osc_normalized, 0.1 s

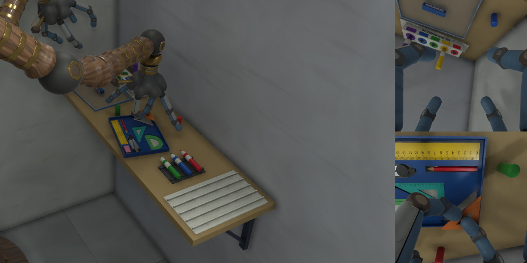R 732 66 792, -4 4 -100, 76 65 0, 5, tips 0 -12 163, 137 0 165, 0 13 163, -135 0 167. L 592 394 973, 56 17 -81, -82 26 -51, 115, tips 0 67 179, 67 0 179, 0 -67 179, -67 0 179. Camera 152 -1278 1770, 42 70 -57, 89 -44 11

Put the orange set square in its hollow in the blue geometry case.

[0.001, 0.001, -0.016, 0.000, 0.000, 0.000, 1.00, 0.000, 0.000, 0.000, 0.000, 0.000, 0.000, 0.000, 0.000, 0.000, 0.000, 0.000, 0.000, 0.000, 0.000, 0.000, 0.000, 0.000, 0.000, -0.18, 0.000, 0.000, 0.000, 0.000, 0.000, 0.000, 0.000, 0.000, 0.000, 0.000, 0.000, 0.000]
